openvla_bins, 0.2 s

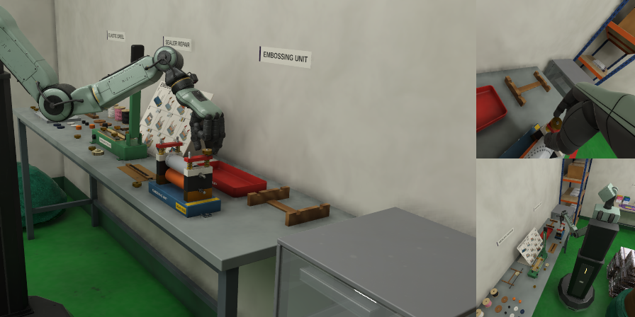R -89 -35 1445, -3 96 27, 82 18 -54, 23, tips 19 27 149, 20 86 150, 8 52 89, -13 49 79. Base. Camera 534, 3 -96 -26

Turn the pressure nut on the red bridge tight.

116 129 121 128 128 128 48 128 128 128 128 129 128 128 128 128 128 128 128 128 128 128
